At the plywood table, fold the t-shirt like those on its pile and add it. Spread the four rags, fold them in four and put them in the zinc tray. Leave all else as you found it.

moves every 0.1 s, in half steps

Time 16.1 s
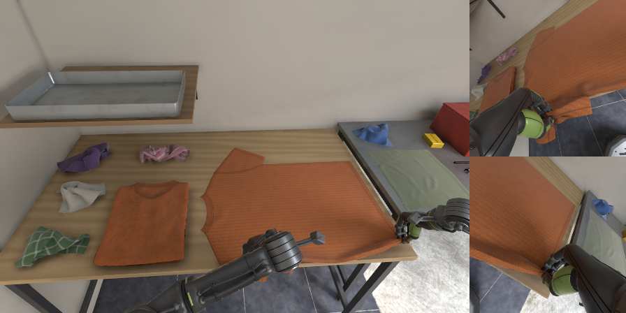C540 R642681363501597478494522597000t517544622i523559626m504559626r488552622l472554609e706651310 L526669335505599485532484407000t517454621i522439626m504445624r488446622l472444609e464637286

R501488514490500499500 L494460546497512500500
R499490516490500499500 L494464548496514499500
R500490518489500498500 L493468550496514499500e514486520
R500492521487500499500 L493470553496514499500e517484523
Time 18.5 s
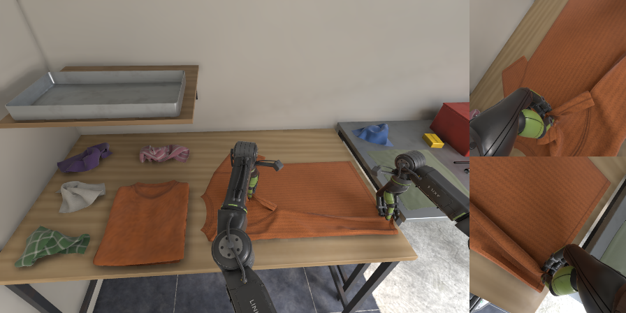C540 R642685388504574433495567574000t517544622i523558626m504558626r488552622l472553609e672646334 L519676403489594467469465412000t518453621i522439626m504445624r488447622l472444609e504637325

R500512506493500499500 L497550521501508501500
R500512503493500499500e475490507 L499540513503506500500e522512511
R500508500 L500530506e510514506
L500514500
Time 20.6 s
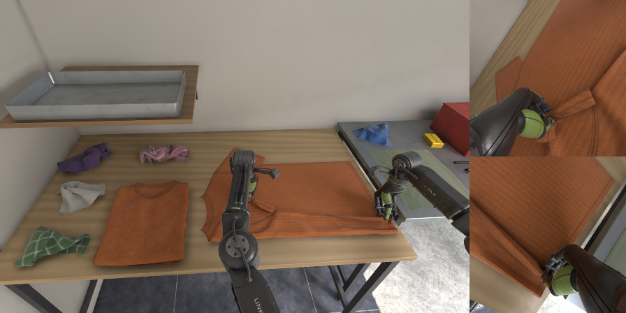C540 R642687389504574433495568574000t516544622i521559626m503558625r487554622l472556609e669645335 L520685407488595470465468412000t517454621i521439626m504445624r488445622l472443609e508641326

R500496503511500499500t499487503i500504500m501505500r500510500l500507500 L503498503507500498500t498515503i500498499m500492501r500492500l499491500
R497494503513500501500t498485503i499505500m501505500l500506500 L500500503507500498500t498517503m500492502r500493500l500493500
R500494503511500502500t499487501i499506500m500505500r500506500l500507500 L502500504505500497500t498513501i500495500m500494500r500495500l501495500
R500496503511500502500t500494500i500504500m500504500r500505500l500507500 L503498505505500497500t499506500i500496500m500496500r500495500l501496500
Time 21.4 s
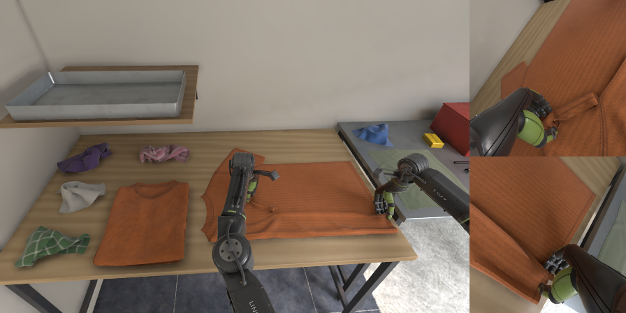C540 R641686392504584446495554584030t515525624i521570625m504569625r488570622l472572609e676645332 L521686410492597479464478409031t515476624i521430625m504430625r488430622l473427609e504643325

R500496503511500502500t500495500i500504500m500505500r500504500l500505500 L502500504505500497500t500505500i500495500m500495500r500495500l500495500
R500496503511500499500t500495500i500504500m500504500r500504500l500504500 L503498503505500497500t500504500r500496500
R499496501510500501500 L503498503507500498500
R499496501507500501500
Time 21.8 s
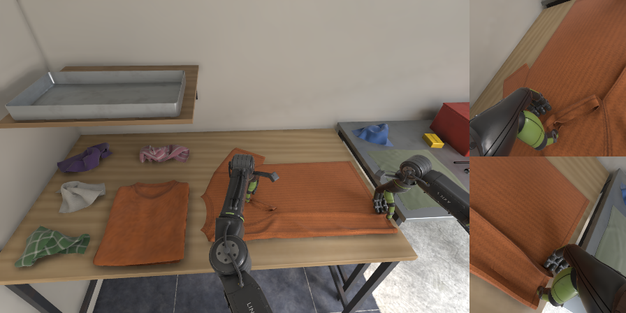C540 R641685393503588453494547588040t515519624i521574625m504574625r488575622l472576609e680646330 L521686412493598484464482409039t514480624i521426625m504426625r488425622l473423609e502644324

hold
R500498497
hold
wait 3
R500498500504500501500i500501500m500501500r500501500l500501500 L499504499505500497500t501501500i500499500m500499500r500499500l500499500
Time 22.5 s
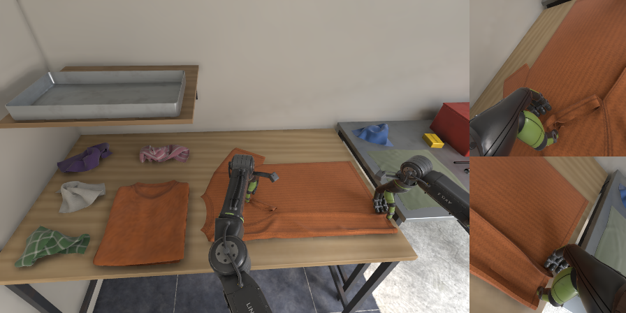C540 R641685393503588453494547588040t515519624i521574625m504574625r488575622l472577609e680646330 L521686412493598484464482408040t514481624i521426625m504426625r488425622l473423609e502644324

R500496506510500501500t500498500i500502500m500503500r500503500l500503500 L499510499514500494500t501503500i500497500m500497500r500498500l500497500
R499496513516500501500i500502500 L499512499521500492500
R497496519523500501500t500497500i500503500m500503500r500503500l500503500 L499512501525500490500t500503500i500497500m500497500r500497500l500497500
R499498526523500501500 L503506511522500490500r500498500
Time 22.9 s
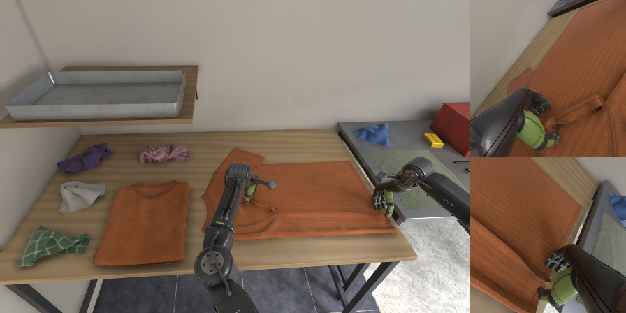C540 R641685397502593464494536593045t514517624i521577625m504577625r488578622l472580610e683646329 L521689413499600497463497407045t515483624i521423625m504423625r488423622l472420609e493649319

R499500528520500502500t501498500i500502500l500502500 L508500521518500492500t500502500i500498500m500498500r500498500l500498500
R497502527517500502500m500501500r500501500 L511496526514500494500
R500502524516500501500t500498500i500501500r500501500 L512496529511500497500r500499500
R499500523513500501500 L512496529510500498500
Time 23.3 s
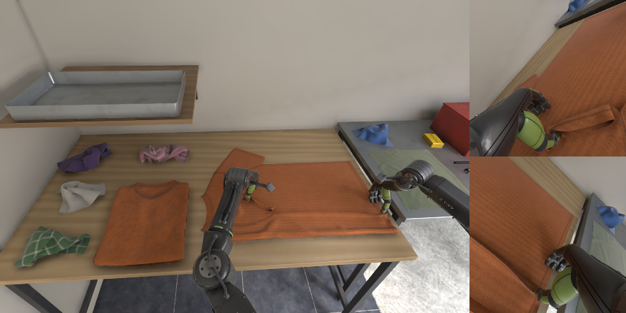C540 R641686404502597476494524597049t515515624i521579625m504579625r488579622l472581610e683647328 L523689419504600508463509407049t515485624i521421625m504421625r487421622l472419609e494652320

R499498523513500501500t500499500 L512498529510500498500
R497498521516500501500 L512496529508500497500
R497498521517500502500 L512496529508498497500
R500498521517500502500 L513494528510496498500
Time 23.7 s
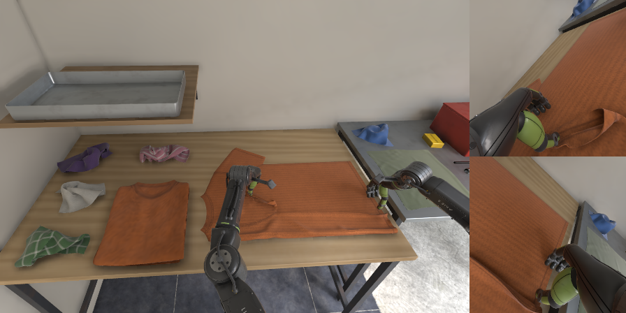C540 R640686409501599486494514599050t515514624i521579625m504579625r488579622l472581610e683648328 L526688426506599514464515408049t515485624i521421625m504421625r487421622l472418609e500652323

R500496521517500502500 L513494528510496498500
R500494521517500502500 L512492529508496497500
R499492523516500501500 L510490528511494497500
R497486524 L507484519514490496500
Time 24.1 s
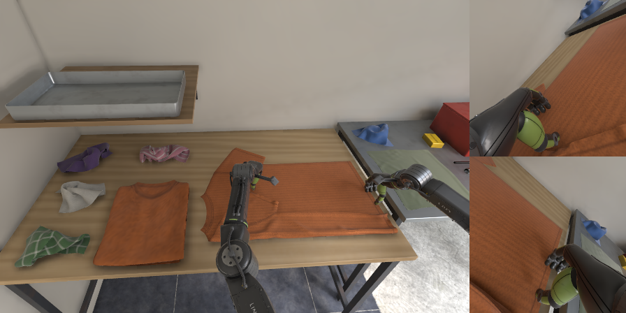C540 R640686415500600499494501600050t515514624i521579625m504579625r488579622l472581610e684649328 L529687433508597521468522408049t515485624i521421625m504421625r487421622l472418609e507652326

R496478523503500500500 L499476513514488496500
R497470519 L498468509514490496500e487490497
R499468513 L500464503511492497500
R499468510 L500462500510490498500
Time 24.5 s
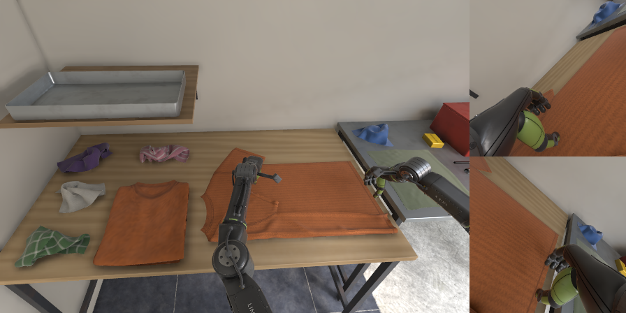C540 R640680420500600500494500600050t515514624i521579625m504579625r488579622l472581610e680647330 L529681436508595531476532408049t515485624i521421625m504421625r487421622l472418609e504650325

R499468507 L500464500510490498500
R499472504 L501470499507494498500
R499480501 L500480497504496498500
R500488500 L500488497504498498500
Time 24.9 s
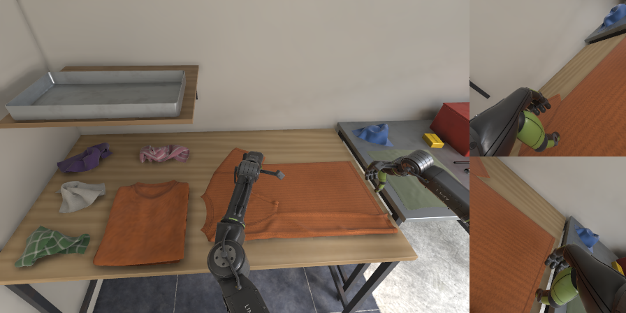C540 R639675421500600500493500600050t515514624i521579625m504579625r488579622l472581610e677644331 L529675437508593536481537409049t515485624i521421625m504421625r487421622l472418609e501649324

hold
hold
hold
R500500497501502501500
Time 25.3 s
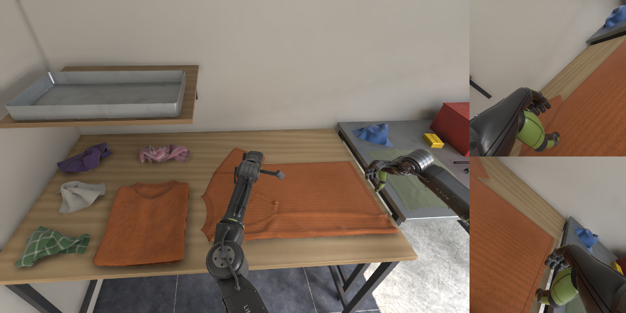C540 R639675421500600500494500600050t515514624i521579625m504579625r488579622l472581610e677644331 L529675437508593537481538409049t515485624i521421625m504421625r487421622l472418609e501649324

R496502496500504506500
R491504495499504510500
R486506495498506517500
R481510494497510521500
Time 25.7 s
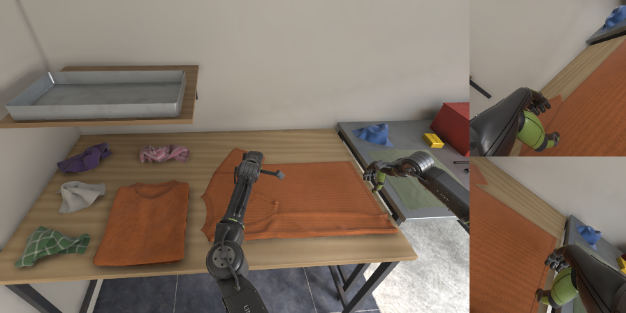C540 R637676421490600499498501600050t515514624i521579625m504579625r488579622l472581610e678645331 L529675437508593537481538409049t515485624i521421625m504421625r487421622l472418609e501649324

R477512493496512526500e507510498
R472514489495514533500e510510498
R470512489492518539500e512510495
R468514488488522543500e511516494
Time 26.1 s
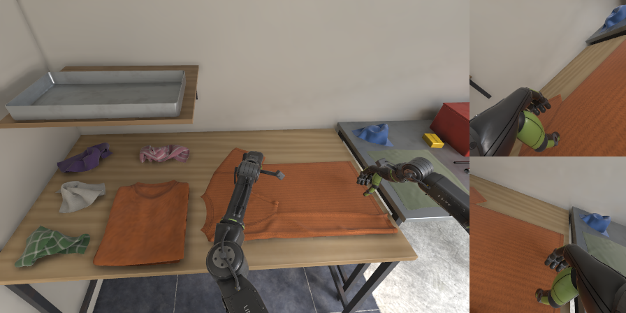C540 R630680419465594497509507599050t515514624i521579625m504579625r488580622l472581610e681648330 L529675437508593537481538409049t515485624i521421625m504421625r487421622l472418609e501649324

R465510485487524548500e514518494
R464510484483526552500e515520492
R465508482479530556500e516524491
R466502484475532561500e518528486
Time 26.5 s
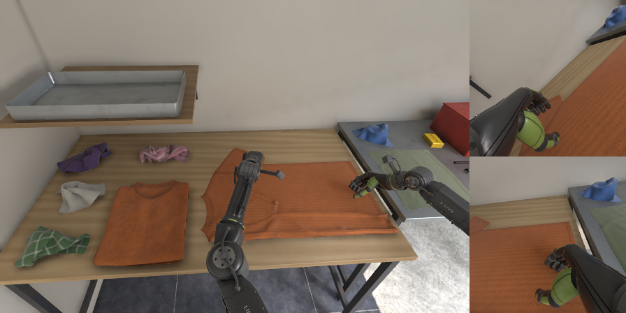C540 R621681416431572496523527594050t515514624i521579625m504579625r488580622l472581610e685652327 L529675437508593537481538409049t515485624i521421625m504421625r487421622l472418609e501649324

R471500482471536565500e522524485
R473496482466538569500e522522485
R476488484459540573500e520524483
R477474490455542581500e519526482
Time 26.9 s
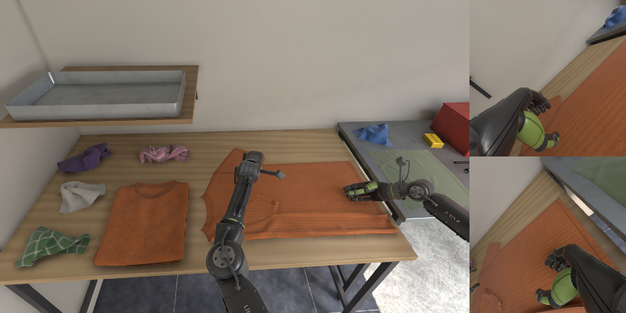C540 R614678413404526507523563574050t515514624i521579625m504579625r488580622l472582610e690657324 L529675437508593537481538409049t515485624i521421625m504421625r487421622l472418609e501649324

R476454497451542591500e516518485
R478428507453540595500e511510491
R481406518460536593500e503504497
R489390528466532590500e493494507
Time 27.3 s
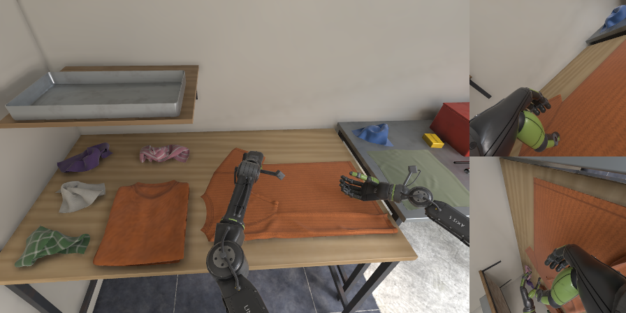C540 R610659417413466535485587547050t515514624i521579625m504579625r488580622l472582610e692659321 L529675437508593537481538409049t515485624i521421625m504421625r487421622l472418609e501649324

R498384536470530588500e489490509
R509392538470530585500e487488512
R522406538467530583500e487484512
R532424539461530583500
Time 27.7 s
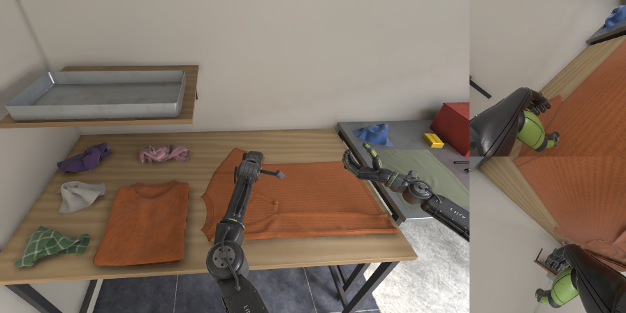C540 R615636427457435563441573535050t515514624i521579625m504579625r488580622l472582610e690655323 L529675437508593537481538409049t515485624i521421625m504421625r487421622l472418609e501649324

R542446540454530582500
R546466538451530582500
R552484535447530584500
R551504530443530586500
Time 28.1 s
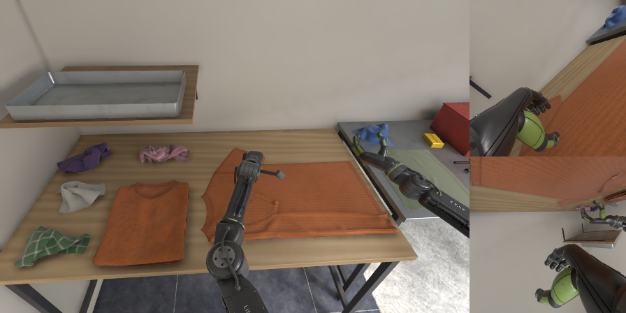C540 R628632437511456589412537529050t515514624i521579625m504579625r488580622l472582610e688652325 L529675437508593537481538409049t515485624i521421625m504421625r487421622l472418609e501649324

R548520521440530586500
R539532510440530583500
R530540500438528582500
R516546488439528577500e486484509
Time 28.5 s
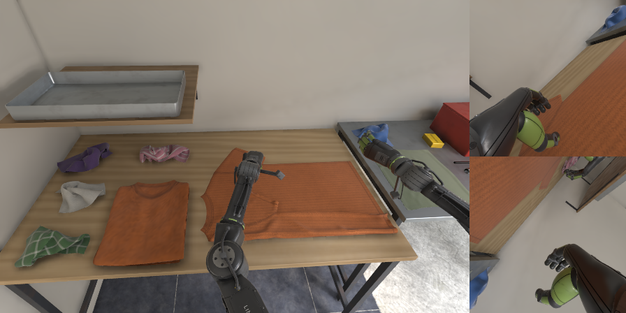C540 R637642439540516590409496541050t515514624i521579625m504579625r488580622l472582610e685648327 L529675437508593537481538409049t515485624i521421625m504421625r487421622l472418609e501649324

R504550474441528573500e488478508 Le503500500
R495550463440530570500e489478506 Le503500500
R493550454439532566500e490482505 Le503500500
R495544445440536564500e497482500
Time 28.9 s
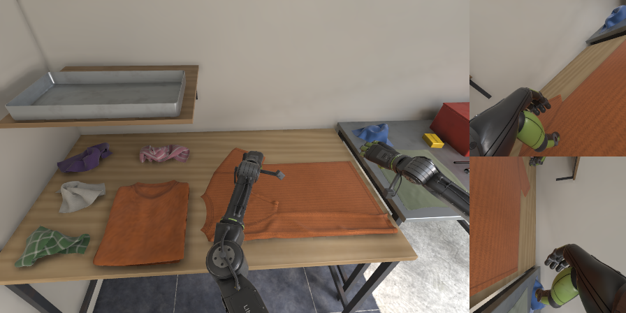C540 R636656430535572561429477567050t515514624i521579625m504579625r488580622l472582610e684644328 L529675437508593537481538409049t515485624i521421625m504421625r487421622l472418609e501649324

R501538445447538557500e503486497
R508530449456538547500e503492497
R511524454464538538500e504496498
R512518460468536530500e501496499
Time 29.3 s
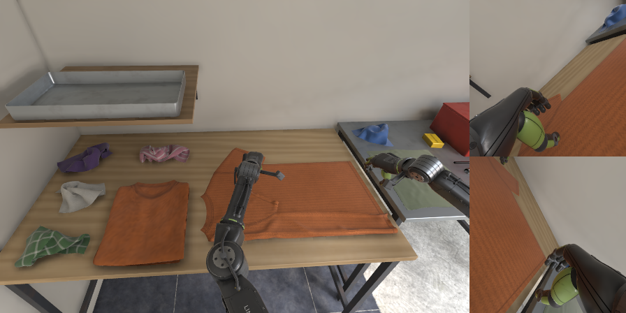C540 R636663418518595527459483590050t515514624i521579625m504579625r488580622l472582610e685643327 L529675437508593537481538409049t515485624i521421625m504421625r487421622l472418609e501649324

R512510465473534527500e503494497
R515518468476532521500e505500497
R513504474481528518500e505494497
R510504477485524514500e503494497
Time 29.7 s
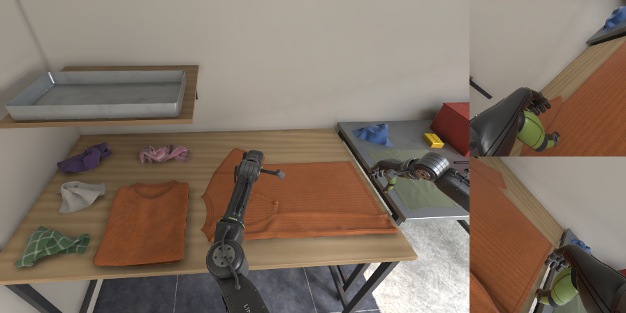C540 R639666411506599508482493598050t515514624i521579625m504579625r488580622l472582610e687641326 L529675437508593537481538409049t515485624i521421625m504421625r487421622l472418609e501648324

R507510480487520512500
R506502484489516509500
R505496488493512507500
R502500491496506504500
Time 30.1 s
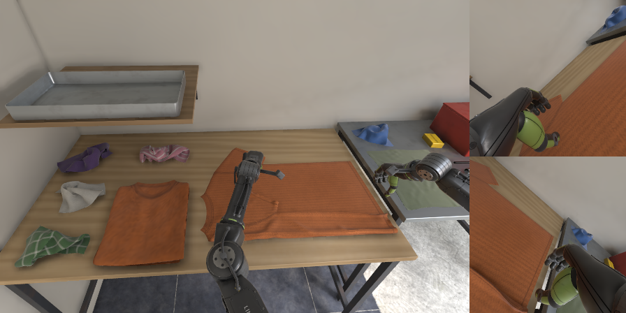C540 R640667408500600501493499600050t515514624i521579625m504579625r488580622l472582610e688641325 L529675437508593537481538409049t515485624i521421625m504421625r487421622l472418609e501649324

R501500496497502500500
R500498497
hold
hold
hold
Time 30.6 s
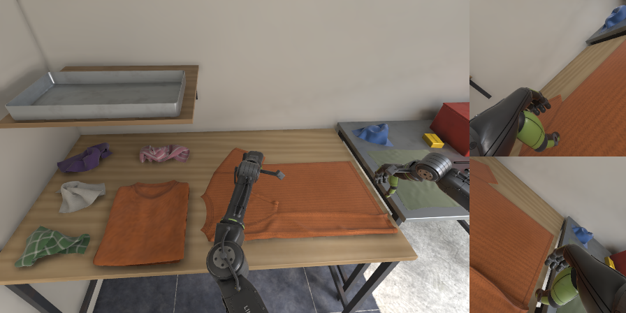C540 R640668408500600500494500600050t515514624i521579625m504579625r488580622l472582610e687641325 L529675437508593537481538409049t515485624i521421625m504421625r487421622l472418609e501649324

B502500500
B510500500
B520500500
B530499500
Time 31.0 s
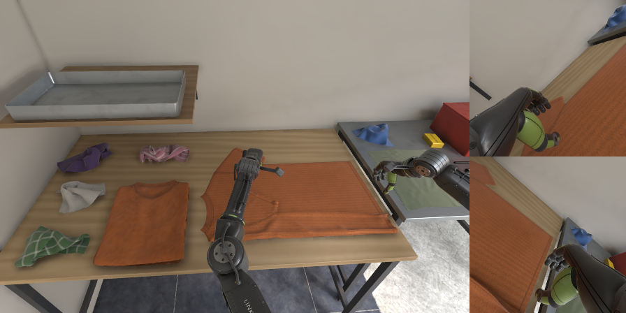C540 R640667413500600500494500600050t515514624i521579625m504579625r488580622l472582610e687641330 L528674442508592537481538409049t515485624i521421625m504421625r487421622l472418609e501649328

B539499500
B546499500
B551499500
B554499500
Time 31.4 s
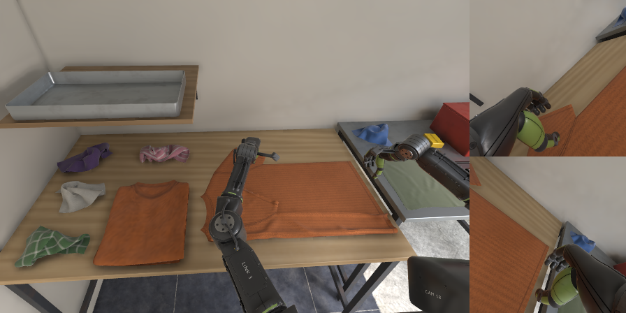C540 R639668434500600500494500600050t515514624i521579625m504579625r488580622l472582610e686641349 L528675463508593537481538409049t515485624i521421625m504421625r487421622l472418609e500649347

B556499500
B555499500
B551499500
B545499500
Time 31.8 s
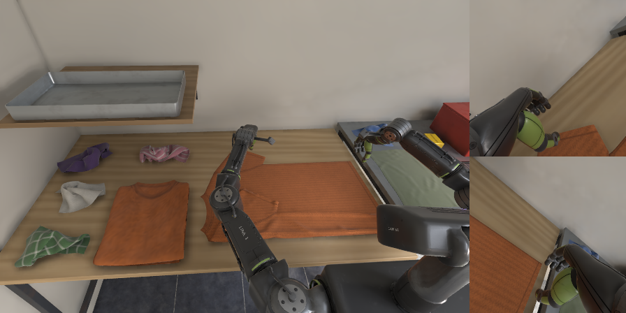C540 R638668457500600499494501600050t515514624i521579625m504579625r488580622l472582610e685641372 L527676486508593537481538409049t515485624i521421625m504421625r487421622l472418609e499649370

B539499500
B530499500
B520499500
B510500500
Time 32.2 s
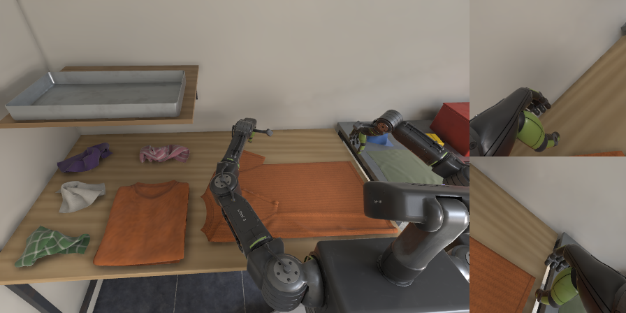C540 R637668469500600499494501600050t515514624i521579625m504579625r488580622l472582610e685641385 L526675498508593537481538409049t515485624i521421625m504421625r487421622l472418609e498649384

hold
hold
hold
hold
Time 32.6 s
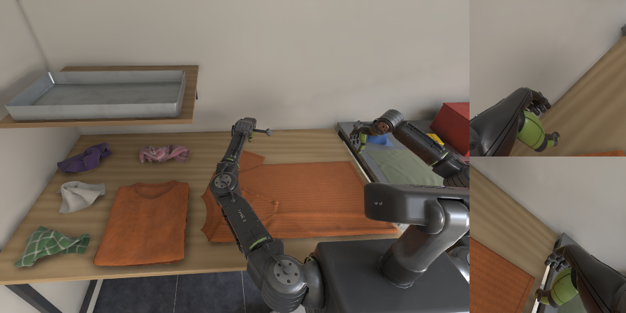C540 R637667468500600500494500600050t515514624i521579625m504579625r488580622l472582610e685641386 L526675497508593537481538409049t515485624i521421625m504421625r487421622l472418609e498649384

R499510501 L500506494495502503500
R499516501t500502500i500499500r500499500l500499500 L498508485489506506500t500499500i500501500m500501500r500501500l500501500
R497526500497500500500t500501500m500499500 L496512475484510509500
R497536500t500501500 L493518469478512513500i500500501l500501500
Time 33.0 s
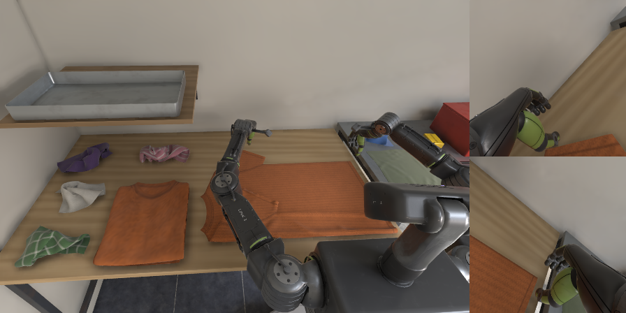C540 R637672469500600498493502600048t515515625i521578625m504579625r488579622l472581610e685643386 L525678493504596528475528407048t515485624i521422625m504422625r488421622l472419609e498649384

R496542502497500500500t500505500i500497500m500498500r500499500 L494522468474514514500i500501500r500501500
R497542503497500500500t500501500i500499500m500499500r500498500l501499500 L495524466474514514500r500501500l500501500
R496540502496500499500t500505500i500497500m500498500 L495522466474514514500t500495500i500503500m500502500r500501500
R496538502t500499500i500499500m500499500l500498500 L491522468477512514500t499500500i500499500m500501500r500501500l500501500
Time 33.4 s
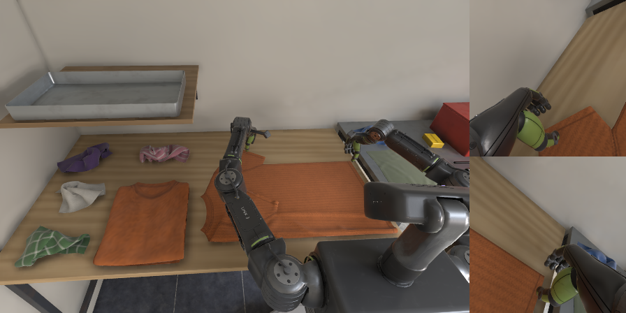C540 R636682470501600496494504600042t515519625i521576625m504577625r488577622l473580610e684647387 L524683486496600509463507407044t515482624i521424625m504423625r488422622l473420609e501647386

R496532502497500500500 L494516473479510511500t500496500i500502500m500502500l500501500
R497522500i500501500 L495512479485508508500t500501500i500501500m500501500
R499510499 L501504487i500501500
hold
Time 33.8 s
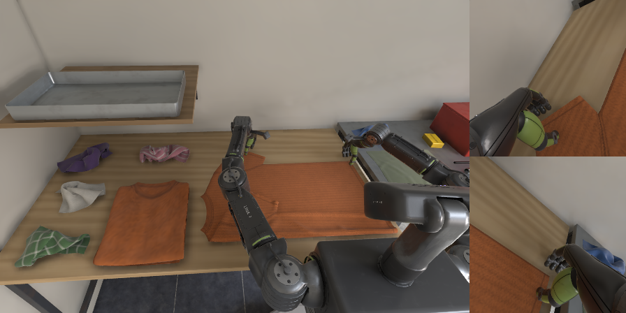C540 R636686470500600494494506600044t515517625i521576625m504576625r488577622l472579610e683649388 L523686483491600501458497409043t515482624i521424625m504424625r488423622l473421609e504646387

L498498496499500501500i500499500
L500498497
hold
hold
hold
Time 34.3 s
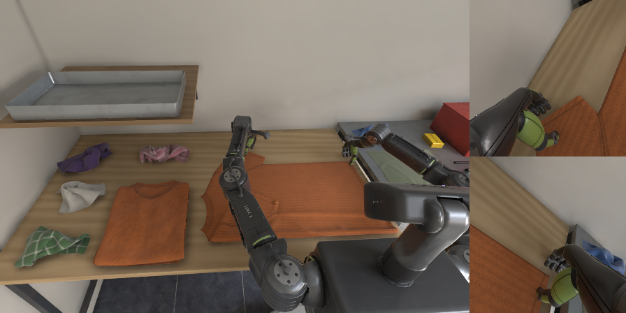C540 R636686470500600495494505600045t515517625i521576625m504576625r488577622l472579610e683649388 L523686483490600500459496409044t515483624i521424625m504424625r488423622l473421609e505646387

R500502497 L500502497
R500506497 L500508497
R500512497 L500514497
R499514499 L500516497500502497500
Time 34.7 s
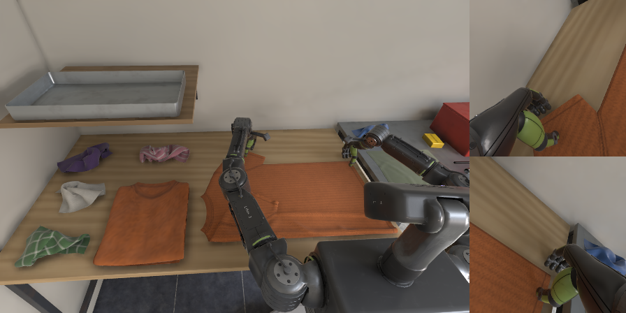C540 R636688470500600495494505600045t515517625i521576625m504576625r488577622l472579610e683650387 L523689483491600500458496409044t515483624i521424625m504424625r488423622l473421609e505647387

R499516499 L500516497
R500516497 L501516499
R500512497 L501514499
R500512497 L500510497
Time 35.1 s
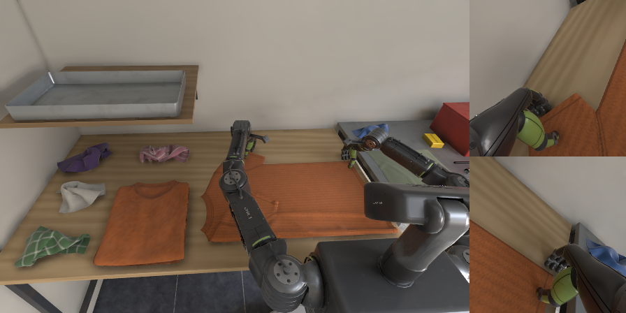C540 R636690470500600496494504600045t515517625i521576625m504576625r488577622l472579610e684652387 L523691483492600501458497409044t515483624i521424625m504424625r488423622l473421609e505649387

R501512499 L500510497499502499500
L499510499
hold
hold
R500508497t500501499r500495500l500496500 L500506497r500504500l500504500
